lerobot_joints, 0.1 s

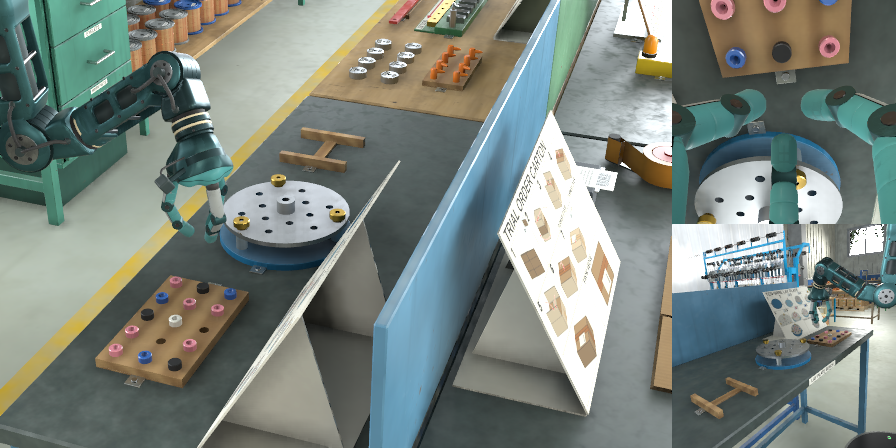R joints 33 -1 126 -29 -96 -141, 310 -214 126, 1 1 -100, -12 99 1, 28, tips 0 -22 152, 19 11 152, -19 11 152. Torso joints 794. Base. Camera -131 -1537 940, 39 77 -50, 89 -45 1
{"j1.pos": 33.3, "j2.pos": -1.0, "j3.pos": 125.8, "j4.pos": -29.0, "j5.pos": -95.6, "j6.pos": -140.9, "grip.pos": 19, "thumb_x.pos": 0.0, "thumb_y.pos": -22.5, "thumb_z.pos": 152.5, "index_x.pos": 19.0, "index_y.pos": 10.9, "index_z.pos": 152.3, "middle_x.pos": -19.1, "middle_y.pos": 11.0, "middle_z.pos": 152.5, "t1.pos": 794.2, "forward.pos": 0.0, "left.pos": 0.0, "turn_left.pos": 0.0}

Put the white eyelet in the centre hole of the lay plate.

{"j1.pos": 45.1, "j2.pos": -2.8, "j3.pos": 125.8, "j4.pos": -23.6, "j5.pos": -89.5, "j6.pos": -148.7, "grip.pos": 19, "thumb_x.pos": 0.0, "thumb_y.pos": -22.6, "thumb_z.pos": 152.3, "index_x.pos": 19.4, "index_y.pos": 10.9, "index_z.pos": 152.4, "middle_x.pos": -19.1, "middle_y.pos": 10.7, "middle_z.pos": 152.4, "t1.pos": 794.2, "forward.pos": 0.0, "left.pos": 0.0, "turn_left.pos": 0.0}
